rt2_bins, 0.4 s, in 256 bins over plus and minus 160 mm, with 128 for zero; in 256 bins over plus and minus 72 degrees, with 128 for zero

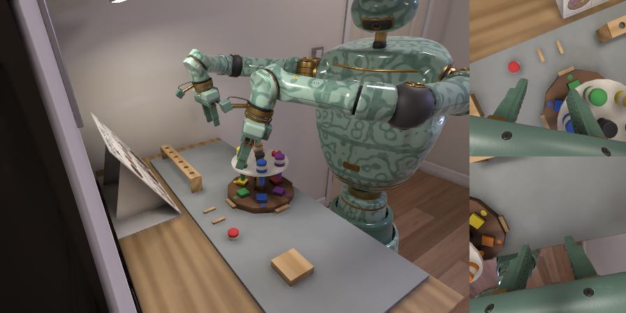R 424 -413 210, -18 3 -98, -18 -98 0, 46. L 565 -116 209, 23 -26 -94, -73 -68 1, 54. Base. Camera 1019 376 550, -59 -67 -45, -73 68 -5

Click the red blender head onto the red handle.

0 128 128 128 128 128 128 149 163 158 83 132 131 137 129 128 128 128
